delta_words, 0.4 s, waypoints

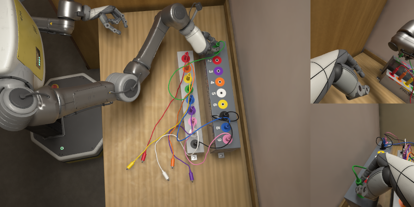R 243 1257 559, 68 71 18, 25 0 -97, 2, tips 16 38 134, 17 63 136, 7 49 67, -11 47 59. L -151 1300 659, 66 50 -56, -65 0 -76, 12, tips 15 -30 134, 17 -71 135, 7 -47 80, -11 -44 71. Base. Camera 1460, -1 97 24, 100 1 0

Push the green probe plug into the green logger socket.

R left 1 down 2 near 1 tipaway 0 close 2t503518494i503482493m500500500r500500500 L right 0 tipaway 0 close 1t500499500i500500500m500500500r500500500 B500500500
